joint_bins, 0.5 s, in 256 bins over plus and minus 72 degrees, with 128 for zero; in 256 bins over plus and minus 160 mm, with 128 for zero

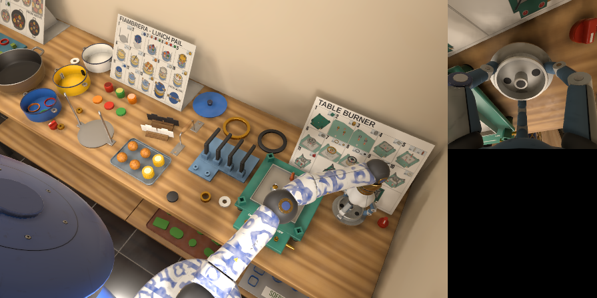R joints 6 77 -68 41 65 86 99, 645 -266 914, 0 1 -100, -79 -61 -1, 84, tips 0 -52 146, 42 23 147, -44 25 147. Torso joints 551. Base. Camera -85 -157 2079, 50 29 -81, 50 -86 1

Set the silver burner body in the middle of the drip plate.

130 125 128 124 126 132 130 125 128 128 128 128 128 128 128 128 128 128 128 128 128
